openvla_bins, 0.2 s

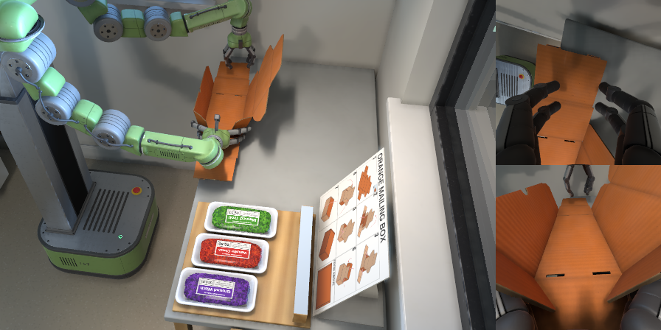R -94 -126 1808, 12 -36 93, 99 11 -8, 126, tips 19 -100 127, 18 101 130, -18 79 144, -18 -78 143. L -35 -414 2062, -2 66 75, 99 -8 9, 58, tips 18 38 147, 18 -36 146, -18 -36 146, -18 36 146. Base. Camera 2104, 1 -66 -75

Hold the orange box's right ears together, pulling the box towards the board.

124 136 118 126 127 127 255 128 128 128 128 128 128 128 128 128 128 128 128 128 127 128 128 128 128 122 128 128 128 128 128 128 128 128 128 128 128 128 128 128 128
